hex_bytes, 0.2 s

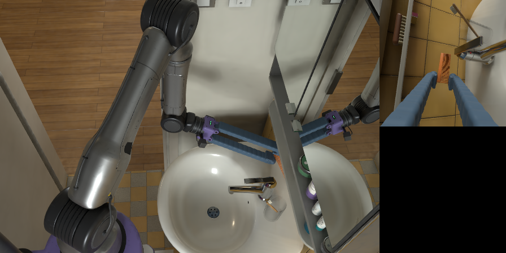R 352 1224 752, 92 37 -13, -37 93 2, 36. Camera 1383, 2 81 58, 100 -3 0

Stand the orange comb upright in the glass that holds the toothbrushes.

84578B86D9188ADAC6DA5
